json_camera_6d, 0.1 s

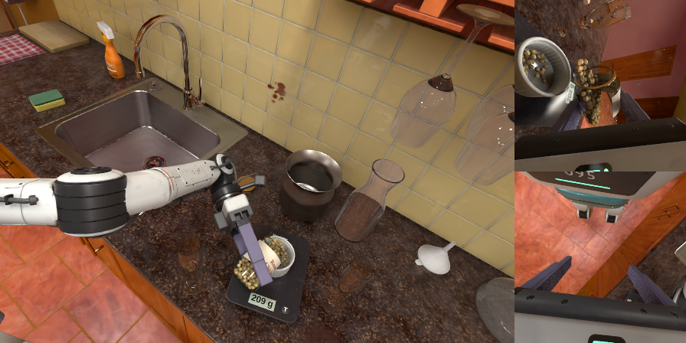R -306 209 269, -12 68 73, 9 -72 69, 128. L 7 219 582, 39 86 -32, 18 -41 -89, 70. Camera 677, 12 -68 -73
{"right": {"position": [-0.306, 0.209, 0.269], "rotation": [-0.989, -0.147, -0.026, 0.089, -0.723, 0.685], "gripper": 0.128}, "left": {"position": [0.007, 0.219, 0.582], "rotation": [0.902, -0.292, 0.317, 0.182, -0.410, -0.894], "gripper": 0.070}}

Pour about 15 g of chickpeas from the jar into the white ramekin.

{"right": {"position": [-0.306, 0.209, 0.269], "rotation": [-0.989, -0.146, -0.025, 0.089, -0.723, 0.685], "gripper": 0.128}, "left": {"position": [0.011, 0.201, 0.586], "rotation": [0.896, -0.392, 0.208, 0.082, -0.314, -0.946], "gripper": 0.066}}
